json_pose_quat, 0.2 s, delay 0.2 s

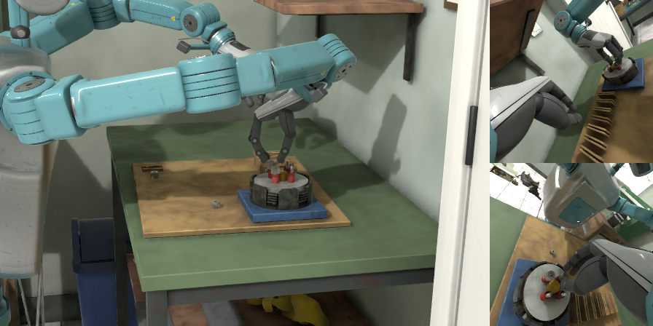R 557 -282 116, 0 1 -100, -69 72 0, 16, tips 14 32 124, 24 61 125, 6 63 125. L 624 -67 175, 14 -21 -97, -53 81 -26, 1, tips 16 -35 124, 16 -59 125, 7 -43 74. Base. Camera -154 -1614 561, 42 86 -29, 90 -44 1
{"right": {"position": [0.557, -0.282, 0.116], "rotation": [0.001, -0.373, 0.928, 0.003], "gripper": 0.016, "thumb": [0.014, 0.032, 0.124], "index": [0.024, 0.061, 0.125], "middle": [0.006, 0.063, 0.125]}, "left": {"position": [0.624, -0.067, 0.175], "rotation": [0.039, -0.286, 0.949, -0.124], "gripper": 0.001, "thumb": [0.016, -0.035, 0.124], "index": [0.016, -0.059, 0.125], "middle": [0.007, -0.043, 0.074]}, "base": [0.000, 0.000, 0.000]}

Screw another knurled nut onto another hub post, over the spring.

{"right": {"position": [0.556, -0.281, 0.107], "rotation": [-0.004, -0.519, 0.855, 0.000], "thumb": [0.015, 0.032, 0.124], "index": [0.024, 0.062, 0.125]}, "left": {"position": [0.625, -0.067, 0.175], "thumb": [0.016, -0.034, 0.124]}}
